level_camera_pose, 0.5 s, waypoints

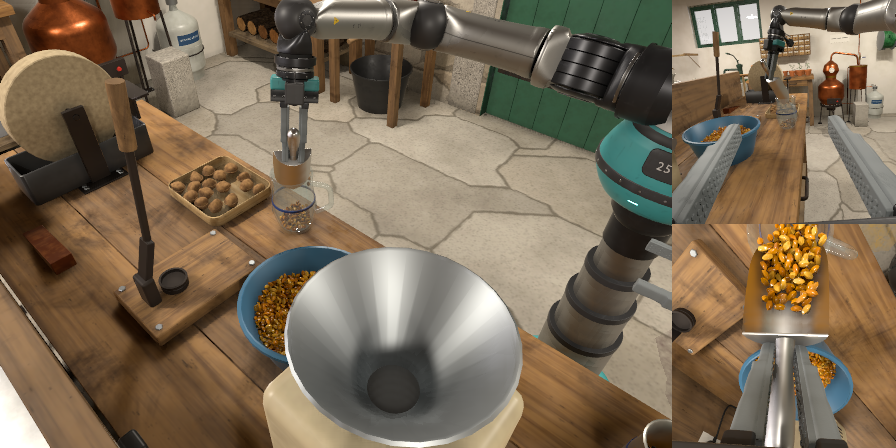R -84 483 728, -7 96 -27, 99 9 5, 17. L 424 483 444, -81 -7 58, 58 -1 81, 80. Camera 723, -1 67 74, 100 1 0
R479621432493596473599509505017 L606621361419493558558499581080

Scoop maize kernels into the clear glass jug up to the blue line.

R477618438494588452600505496000
